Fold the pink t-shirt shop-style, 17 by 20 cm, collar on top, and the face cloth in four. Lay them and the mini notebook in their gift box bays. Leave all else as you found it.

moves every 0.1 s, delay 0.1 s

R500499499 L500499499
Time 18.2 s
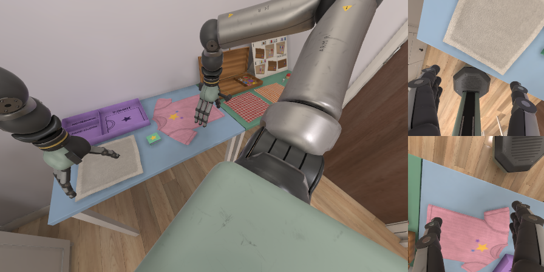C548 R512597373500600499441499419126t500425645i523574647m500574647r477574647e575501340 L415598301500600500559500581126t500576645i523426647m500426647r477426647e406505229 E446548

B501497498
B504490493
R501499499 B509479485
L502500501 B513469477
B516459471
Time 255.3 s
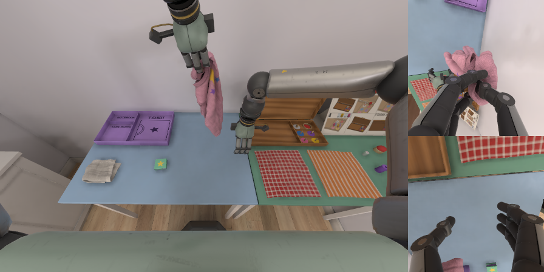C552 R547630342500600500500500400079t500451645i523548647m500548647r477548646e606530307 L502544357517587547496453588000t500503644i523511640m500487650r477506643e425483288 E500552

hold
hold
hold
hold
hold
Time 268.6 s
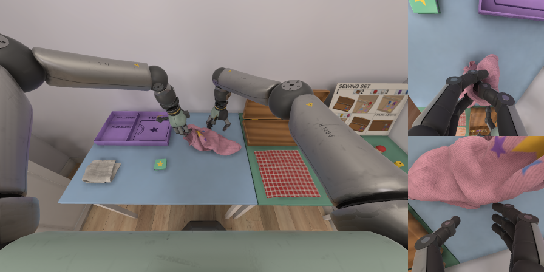C552 R525646381500600500409499541059t500461645i523538647m500538646r477538647e561552320 L481628359521598507499493600000t500502643i523512640m500486650r477507642e414524311 E500552

R499512495500514500500
R499510496500511500500
R500507496500508500500e497504499
R501503496501505500500e500500501
hold
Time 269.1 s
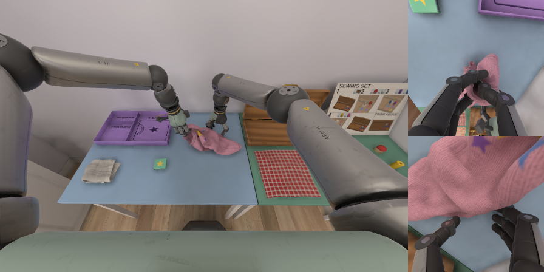C552 R524651380500600500418500557059t500461645i523538647m500538646r477538647e561555319 L481627359521598507499493600000t500502643i523512640m500486650r477507642e414524311 E500552

R501498498500500501500
R500500498
hold
hold
hold
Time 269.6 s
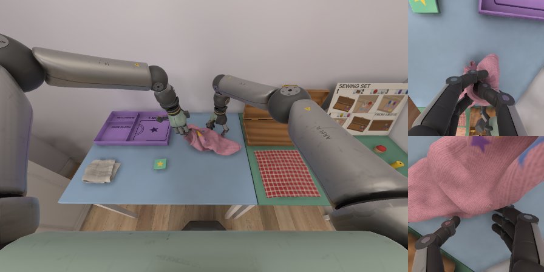C552 R524651380499600501418499557059t500461645i523538647m500538646r477538647e562555320 L481628359521598507499493600000t500502643i523512640m500486650r477507642e414524311 E500552

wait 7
R501501498
R500504498
R500507497
R500509496
R500510496
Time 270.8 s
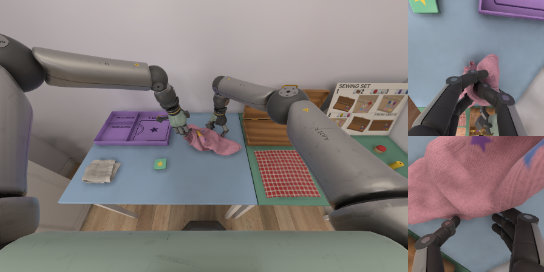C552 R524654379499600500418499557059t500461645i523538647m500538646r477538647e561557319 L481628359521598507499493600000t500502643i523512640m500486650r477507642e414524311 E500552

R500510496
R500508496
R501504496
R501501497
hold
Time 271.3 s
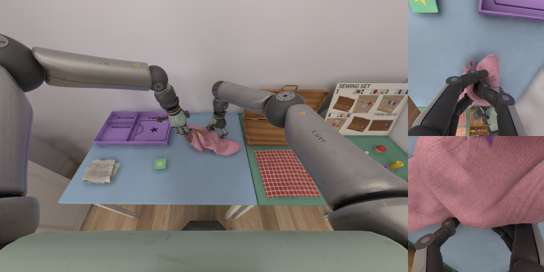C552 R524658378499600501418499557059t500461645i523538647m500538646r477538647e561559319 L481628359521598507499493600000t500502643i523512640m500486650r477507642e414524311 E500552

hold
Rt500499500
Rt500503500i500496500m500497500r500496500
Rt500505500i500495500m500495500r500495500
Ri500495500r500495500
Rt500505500i500495500m500495500r500495500
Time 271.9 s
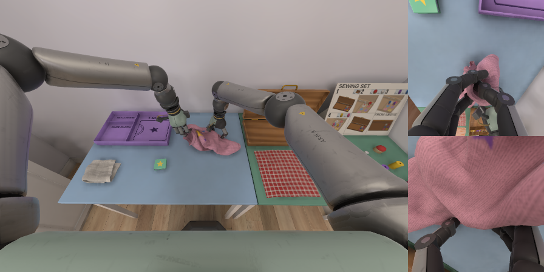C552 R524658378500600500418500557055t500462645i523535647m500535646r477535647e560559319 L481628360521598507499493600000t500502643i523512640m500486650r477507642e414524311 E500552

Rt500505500i500495500m500495500r500495500
Rt500505500i500495500m500495500r500495500
Ri500495500m500495500r500495500
Rt500505500i500495500m500495500r500495500
Ri500495500m500495500r500495500
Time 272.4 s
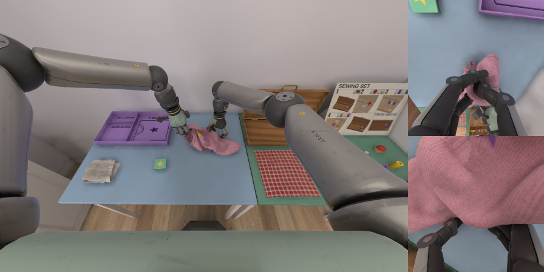C552 R524658378500600500418500557045t500466645i523529647m500528647r477528647e560559319 L481628360521598507499493600000t500502643i523512640m500486650r477507642e414524311 E500552

Rt500505500i500495500m500495500r500495500
Ri500495500m500495500r500495500
Rt500505500i500495500m500495500r500495500
Ri500495500m500495500r500495500
Rt500505500i500495500m500495500r500495500
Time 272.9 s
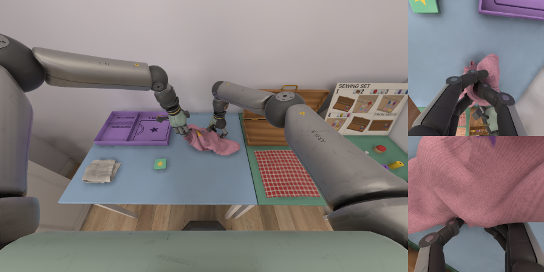C552 R524658378500600500418500557034t500470645i523522647m500521646r477521647e560559319 L481628360521598507499493600000t500502643i523512640m500486650r477507642e414524311 E500552

Ri500495500m500495500r500495500
Rt500504500i500494500m500495500r500495500
Rt500504500i500494500m500495500r500495500
Rt500504500i500494500m500495500r500495500
Rt500504500i500494500m500495500r500495500
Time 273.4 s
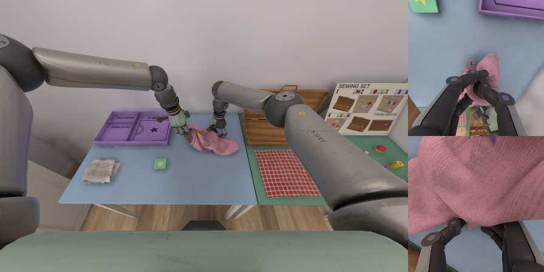C552 R524658378500600500418500557024t500474645i523514647m500515647r477514647e560559319 L481628360521598507499493600000t500502643i523512640m500486650r477507642e414524311 E500552

Rt500504500i500494500m500495500r500494500
Rt500504501i500494500m500495500r500494500
Rt500504501i500494500m500495500r500494500
Rt500504500i500494499m500495500r500494500
Rt500505500i500493499m500495500r500494500
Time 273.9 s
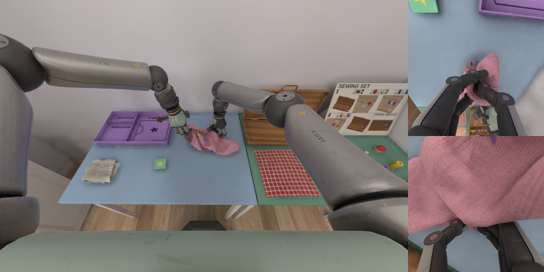C552 R524658379500600500418500557013t500477645i523507647m500508647r477506647e560559319 L481628360521598507499493600000t500502643i523512640m500486650r477507642e414524311 E500552

Rt500506500m500495500r500494500
Rm500495500
Rt500505500m500495500
Rt500510496i500494497m500494497r500494497
Rt500519492i500489495m500489495r500490495
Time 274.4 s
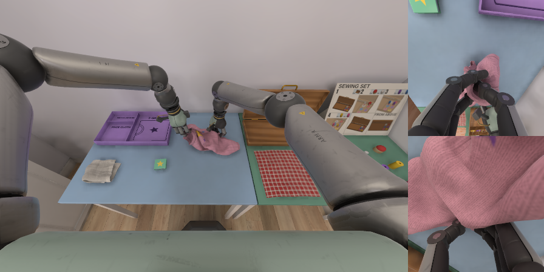C552 R524658379500600500418500557003t500482645i523501647m500503647r477499647e560559319 L481628360521598507499493600000t500502643i523512640m500486650r477507642e414524311 E500552

Rt500527487i500485493m500485492r500487493
hold
Rt500524488
Rr500498499
hold
Ri500493496
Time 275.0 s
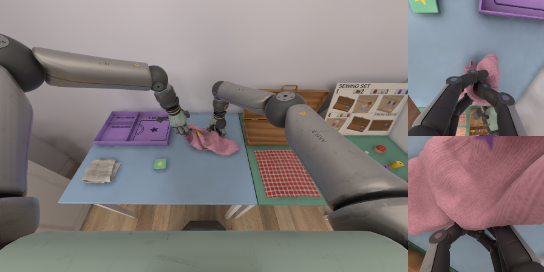C552 R524658378499600500418499557001t500486644i523494644m500505647r477487640e561559319 L481628360521598507499493600000t500502643i523512640m500486650r477507642e414524311 E500552

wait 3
R503496502500502500500 L500498500
R506490506500504500500 L499498500500500501500
R510482508500505500500 L498496500500500502500
R512477507500507500500 L497495500500500503500
R515472504501510500500 L496492500501500503500
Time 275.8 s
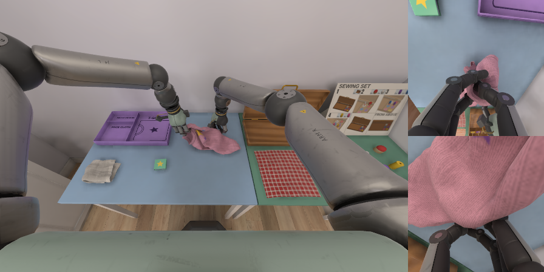C552 R527652382500600500423500563001t500486644i523494644m500505648r477487640e561556319 L480627360518598507500493600000t500502643i523512640m500486650r477507642e415523311 E500552

R517468500502513500500e522478502 L495489500501500503500
R518466496502514500500e527472501 L494485501501499503500
R518466494502514500500e526470499 L494482502501500502500
R517467494502514501500e523470496 L493480501501500502500
R516467495502514501500e519470495 L492478501501500503500
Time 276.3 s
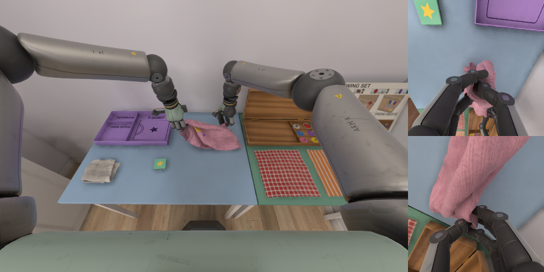C552 R535636382500600504439497579001t500487644i523494644m500505648r477487640e573544319 L477620361514599509500491600000t500502643i523512640m500486650r477507642e415519309 E500552

R515468493501514500500e516474494 L492479500501500503500
R513465494502513501500e514474494 L494477501502500502500
R510467492502512501500e514478493 L495478499502499502500
R507467492502510501500e511477492 L496478498
R505467490503508501500e511476491 L496478498502500501500
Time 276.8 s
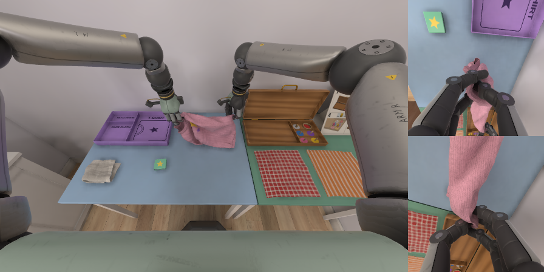C552 R542617378500600509461492592001t500487644i523493643m500506648r477487640e586526314 L473607362510599512499488599000t500502643i523512640m500486650r477507642e413511305 E500552

R505467488503507501500e513477489 L496478497502500501500
R505467487503507501500e511476488 L496476496503500501500
R505467485503508501500e510476487 L497476495
R504467483502508501500e511477486 L497476495502500501500
R504467482502507501500e509476485 L497476495502499501500
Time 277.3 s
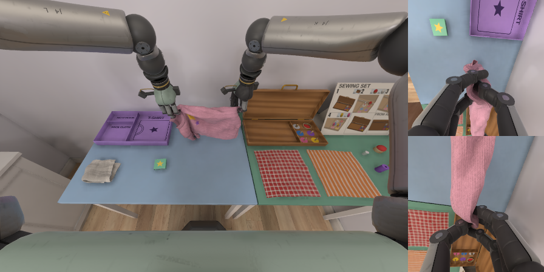C552 R545599372499599514475486596001t500487644i523493643m500506648r477487640e594512307 L471595361509598516500484599000t500502643i523512640m500486650r477507642e411504301 E500552

R503467482503507501500e509478484 L497475494502499501500
R503468480503507501500e510481484 L498475493502500501500
R502470480502507501500e507479484 L499476493503500500500
R501473482502506501500e504479484 L499478493
R500478485502505501500 L499483494501500501500
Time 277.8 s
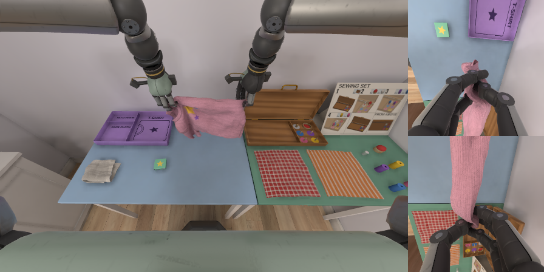C552 R546583362500598520488480597001t500487643i523493643m500506648r477487640e600500297 L470583358508598520499480598000t500502643i523512640m500486650r477507642e409498295 E500552

R500484488501504500500 L499487496501500501500
R501491494500502500500 L500493498
R500497498 L500497499
hold
hold
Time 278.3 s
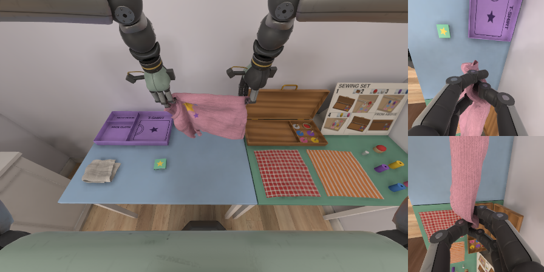C552 R546579360500598521491479597001t500487643i523493643m500506648r477487640e601498294 L470579357507598521499479598000t500502643i523512640m500486650r477507642e409496294 E500552

hold
hold
hold
hold
hold
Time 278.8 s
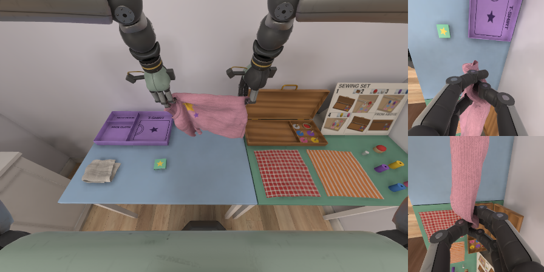C552 R546579359500598521491479597001t500487643i523493643m500506648r477487640e601498295 L470579357507598521499479598000t500502643i523512640m500486650r477507642e409496294 E500552

hold
hold
hold
hold
hold
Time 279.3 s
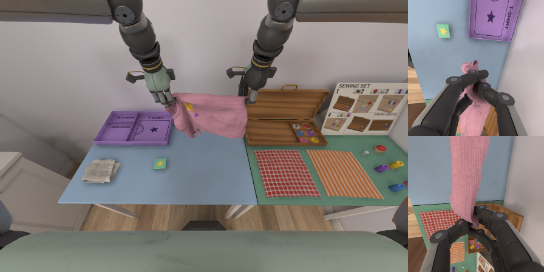C552 R546579360500598521491479597001t500487643i523493643m500506648r477487640e601498295 L470579357507598521499479598000t500502643i523512640m500486650r477507642e409496294 E500552

hold
hold
R500496492499500500500 L499499493
R500493485498500500500e500491493 L497499486499500500500
R500491478497500500500e500486488 L496499479498500501500
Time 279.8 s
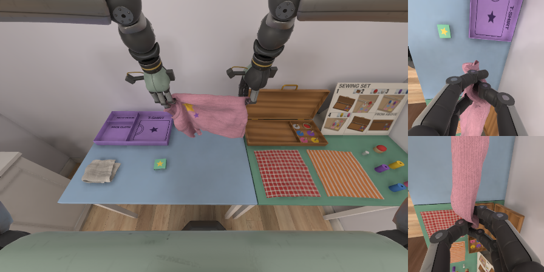C552 R546578357500598519491481598001t500487643i523493643m500506648r477487640e601497293 L470579354507598520499480598000t500502643i523512640m500486650r477507642e408496293 E500552

R500490472496500500500e502488488 L495500474497500501500
R500491469496500500500e505493490 L495502471497500501500
R500492467495500500500e507495490 L496502469497500501500
R500495465494500500500e505491487 L498503467496500500500
R500498463495500500500e505490485 L499504464495500500500
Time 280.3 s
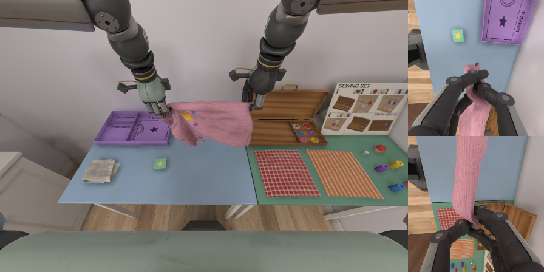C552 R546574340500599511491489599001t500487643i523493643m500506648r477487640e604491285 L468580339506599515500485599000t500502643i523512640m500486650r477507642e402496289 E500552

R500501460495500500500e509495487 L499507461494500501500
R501504458495500500500e512500490 L499510460494500500500
R501506460495500500500 L500513462494500500500
R500508466495500500500 L500516468493500500500
R500512479496500500500 L500520479494500500500
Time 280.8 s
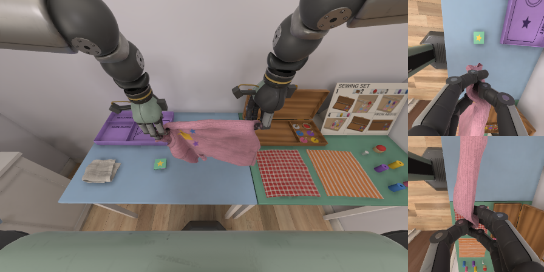C552 R546577320500600503492497600001t500487643i523494644m500506648r477487640e610491280 L467586320505600504500496600000t500502643i523512640m500486650r477507642e397498287 E500552

R500517491497500500500 L500524491496500500500
R500525501 L500529502e504512513
R500532508499500500500 L500533508499500500500e506514516
R500532513 L500532513e506515516
R500528518 L499528518
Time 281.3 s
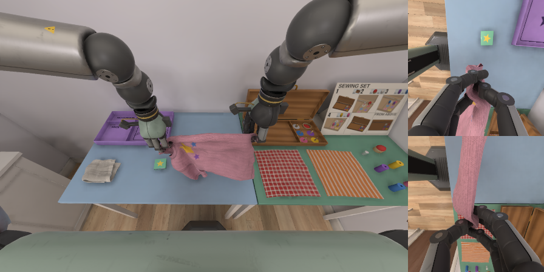C552 R546590321501600500492500600001t500487643i523494644m500506648r477487640e609497287 L468602321505600500500500600000t500502643i523512640m500486650r477507642e399505294 E500552

R501525523 L499525523
R501524526 L500523526
R501524526 L500523526
R501524525 L500523525
R500523525 L500524525
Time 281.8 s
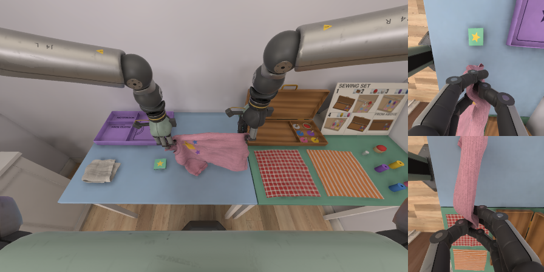C552 R546604334500600500492500600001t500487643i523494644m500506648r477487640e605504296 L468616334505600499500501600000t500502643i523512640m500486650r477507642e404513302 E500552

R500524524e491521519 L500525525
R501524524e493526519 L500525525
R501524525 L500525525
R501524524 L500523523
R500524524 L499521522e514513511
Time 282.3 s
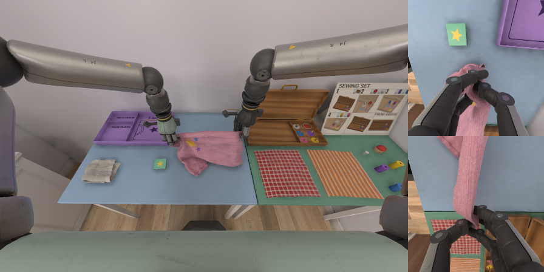C552 R546616347500600500492500600001t500487643i523494644m500506648r477487640e601514304 L468628347505600500500500600000t500502643i523512640m500486650r477507642e410520308 E500552

R501524524e487522515 L499519520e515513510
R500523525e488527515 L500518520500500499500
R501523524e488529514 L500517518e511519509
R501524524 L500515518499500500500e511522509
R500523524 L500514516e513522509
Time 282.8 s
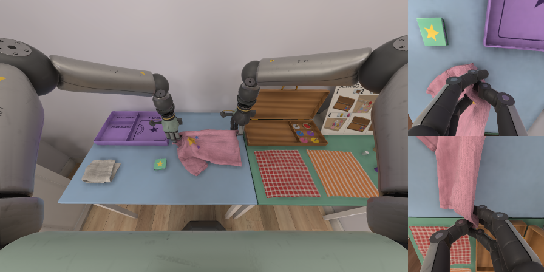C552 R546630360500600500491500600001t500487643i523494644m500506648r477487640e595526311 L467639358506600499500501600000t500502643i523512640m500486650r477507642e416528313 E500552

R500522525 L500513515e515516508
R500523525 L500513516500500500500
R501523525 L500513516499500500500
R501522525e476528509 L500512517
R501521525e473530508 L500512518499500500500
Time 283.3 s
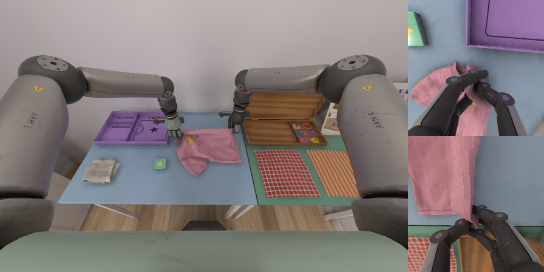C552 R547644376500600500491500600001t500487643i523493643m500506648r477487640e582539317 L468647368505600496501504600000t500502643i523512640m500486650r477507642e425537317 E500552

R500519523500500500500 L501510517498500500500e522522507
R500516521 L501508515
R500513516 L500507511499499500500
R500508512 L499504508
R500504506 L500501503500500500500
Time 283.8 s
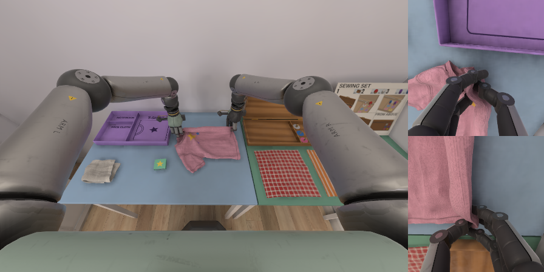C552 R546652387500600499491501600001t500487643i523493643m500506648r477487640e568550319 L468652376505600493500507600000t500502643i523512640m500486650r477507642e435545319 E500552

hold
hold
hold
L500499499
hold
R501498497
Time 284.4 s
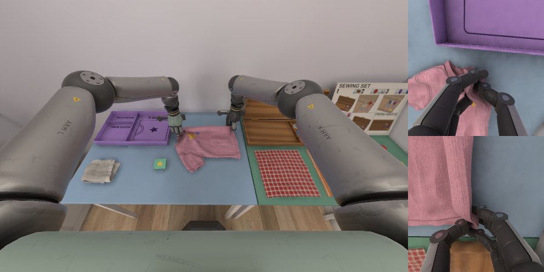C552 R546653388500600500491500600001t500487643i523493643m500506648r477487640e566551320 L468652377505600494500506600000t500502643i523512640m500486650r477507642e435545320 E500552

R502498496
hold
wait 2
Rr500501500 Lt500480487i500499500m500525489r500503498
Rt500511494i500505500m500493495r500512504 Lt500492494i500488504m500514493r500492502
Rt500491500i500522503m500513499r500527506 Lt500516501i500474506m500493497r500477505
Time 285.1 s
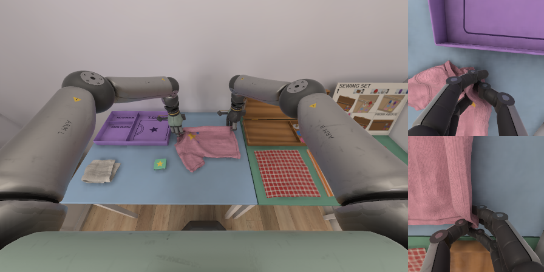C552 R547653387500600500491500600001t500487643i523493643m500506648r477487640e568551320 L468652377505600494500506600000t500502643i523512640m500486650r477507642e435545319 E500552

Rt500477502i500535504m500528499r500545506 Lt500530502i500461506m500481497r500464505
Rt500472502i500539502m500527499 Lt500537502i500462503m500482497r500468503
Rt500478501i500527500m500522499 Lm500481499r500478501
Rt500489500i500515499m500510499r500513499 Lt500516500i500485500m500490499r500485499
Ri500505500m500504500r500506500
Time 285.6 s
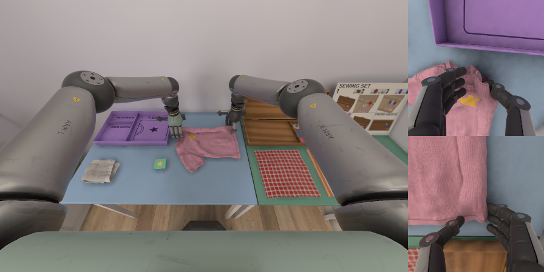C552 R547653387500600500491500600052t500464645i523533646m500534646r477532647e567551320 L468652377505600494500506600049t500534645i523468647m500467647r477470647e435545320 E500552

Rr500503500 Lt500502500m500498500r500495500
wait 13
L500499498
hold
L500499498
hold
hold
R501493499 L498491501
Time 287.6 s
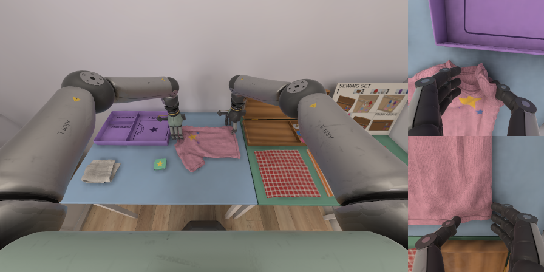C552 R547653387500600500491500600056t500462645i523536647m500536647r477535647e567551320 L468652376505600494500506600056t500538645i523464647m500464646r477464647e435545319 E500552

R501487499 L497483503501500501500
R501482499 L496478503503500501500
R501481495 L497478499503500502500
R501480485500501500500 L499479491503500502500
R501481473 L502482481502500502500
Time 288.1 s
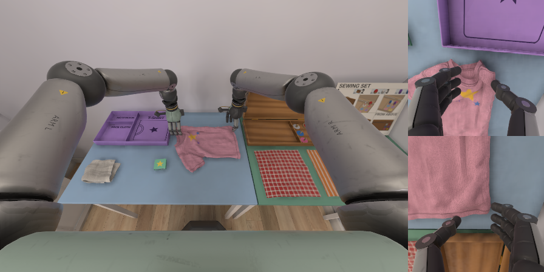C552 R547644385500600500492500600056t500462645i523536647m500536647r477535647e573544319 L467642377503600498500502600056t500538645i523464647m500464646r477464647e431538318 E500552

R501485464500501500500 L503486475502500502500
R500490460500501500500 L504491471502500502500
R499496461500501500500 L503498470
R499500464 L503503471
R499504468499501500500 L503507473
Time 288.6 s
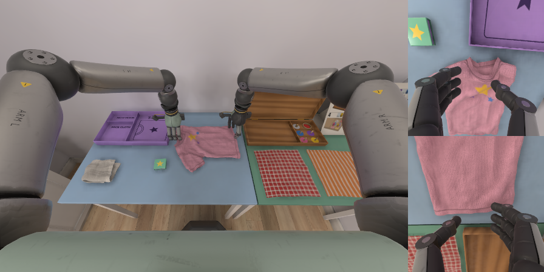C552 R547640366501600501494499600056t500462645i523536647m500536647r477535647e592538315 L468639363500600500500500600056t500538645i523464647m500464646r477464647e421533316 E500552

R499506471 L503509475
R499507476 L502510479
R499506481500501500500e505501498 L502509483
R499503489 L501505490
hold
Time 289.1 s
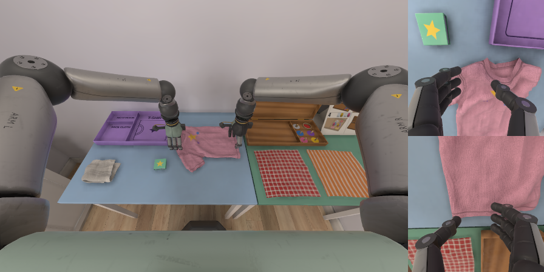C552 R547644355501600500495500600056t500462645i523536647m500536647r477535647e598539312 L470644353500600500500500600056t500538645i523464647m500464646r477464647e417535315 E500552

hold
hold
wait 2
R500499500
hold
hold
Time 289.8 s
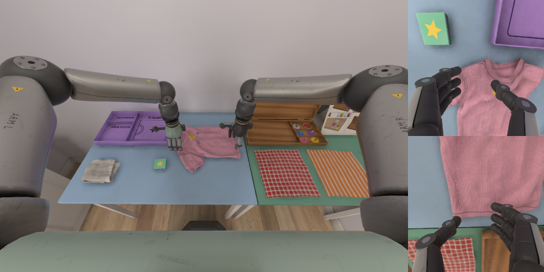C552 R547643355500600500495500600056t500462645i523536647m500536647r477535647e598539312 L469644353500600500500500600056t500538645i523464647m500464646r477464647e417535315 E500552

R499500499
hold
L500499499
R501500499 L500501499
R501504499 L500504499
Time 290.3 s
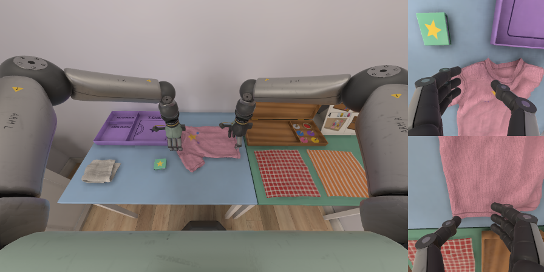C552 R546644355500600500495500600056t500462645i523536647m500536647r477535647e598539312 L470644353501600500500500600056t500538645i523464647m500464646r477464647e417535315 E500552

R502509500 L501508499
R503513500 L501512499500500501500e510505504
R504516501501500501500 L501516499
R505516501 L501516500500500500500
R505516500 L501516499
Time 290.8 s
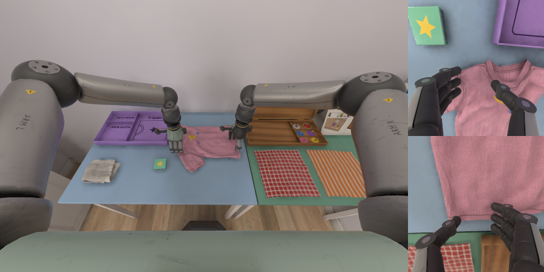C552 R548651356500600501495499600056t500462645i523536647m500536647r477535647e598544313 L470651353500600499500501600056t500538645i523464647m500464646r477464647e420539316 E500552

R503516500 L501515499500500500500
R503514501501500500500 L501514499
R502510500 L501510499499500500500
R501505500 L501505499
R501502499 L500502499
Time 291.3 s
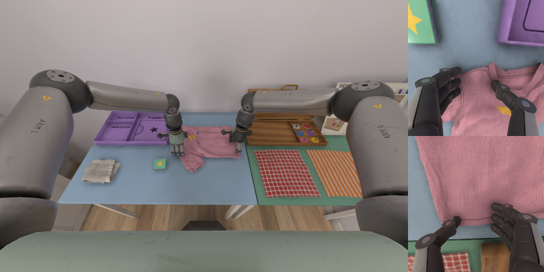C552 R549658357499600501495499600056t500462645i523536647m500536646r477535647e598548313 L471658353500600498500502600056t500538645i523464647m500464646r477464647e422544317 E500552

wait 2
Rt500502500i500498500m500498500r500498500 L500500499t500498500i500502500m500502500r500502500
Rt500505500i500495500m500495500r500495500 Lt500495500i500505500m500505500r500505500
hold
Ri500495500m500495500r500495500 Lt500495500i500505500m500505500r500505500
Rt500505500i500495500m500495500r500495500 Lt500495500i500506500m500505500r500505500
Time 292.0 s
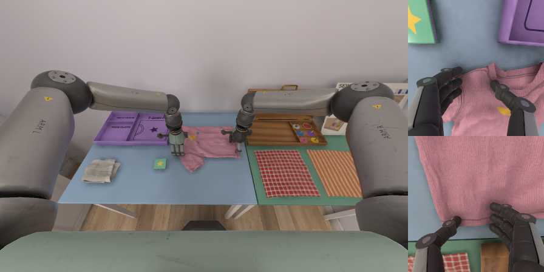C552 R550658357499600501495499600051t500464645i523533647m500532647r477532647e598548313 L471658354500600498500502600050t500535645i523468647m500468647r477467647e422544317 E500552

Rt500505500i500495500m500495500r500495500 Lt500495500i500506500m500505500r500505500
Ri500495500m500495500r500494500 Lt500495500i500506500m500505500r500505500
Rt500505500i500495500m500495500r500494500 Lt500495500i500506500m500505500r500506500
Ri500495500m500495500r500495500 Lt500495500i500506500m500505500r500506500
Rt500505500i500495500m500495500r500494500 Lt500495500i500506500m500505500r500506500
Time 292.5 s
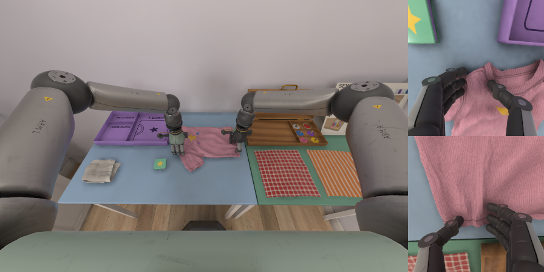C552 R550658357499600501495499600041t500468645i523527647m500526646r477524647e598548313 L471658354500600498500502600038t500530645i523476647m500474647r477473647e422544317 E500552

Ri500495500m500495500r500494500 Lt500495500i500506500m500505500r500506500
Rt500505500i500495500m500495500r500494500 Lt500495500i500506500m500505500r500505500
Rt500505500i500495500m500495500r500494500 Lt500495500i500506500m500505500r500505500
Ri500495500m500495500r500494500 Lt500495500i500506500m500505500r500505500
Rt500505500i500495500m500495500r500494500 Lt500495500i500506500m500505500r500505500
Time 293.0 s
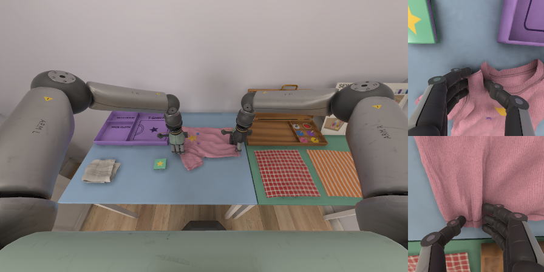C552 R550658357499600501495499600031t500472645i523521647m500520646r477517647e598548313 L471658354500600499500501600026t500524645i523484647m500480647r477480647e422544317 E500552

Ri500495500m500496500r500494500 Lt500495500i500506500m500505500r500505500
Rt500504500i500495500m500496500r500494500 Lt500495500i500506500m500505500r500505500
Rt500504500i500495500m500496500r500494500 Lt500495500i500506500m500505500r500505500
Rt500504501i500495500m500496501r500494500 Lt500495500i500506500m500505500r500505500
Rt500504500i500495500m500496500r500494499 Lt500495500i500506500m500505500r500505500
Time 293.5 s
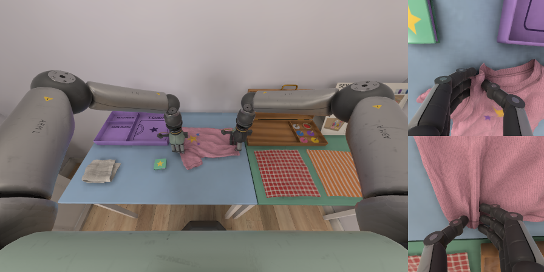C552 R550658357499600501495498600020t500477645i523515647m500515646r477509647e598548313 L471658354500600499500501600014t500519645i523492647m500487647r477486647e422544317 E500552

Rt500504500i500495500m500495500r500494499 Lt500494500i500506500m500505500r500505500
Rt500505500i500494500m500495500r500494500 Lt500494500i500505499m500505500r500505500
Rt500505500i500494500m500495500r500496500 Lt500494500m500506500r500505500
Rt500505500i500494500m500495500 Lt500494499m500506499r500506499
Rt500505500i500494500m500494500 Lt500499499m500507499r500506500
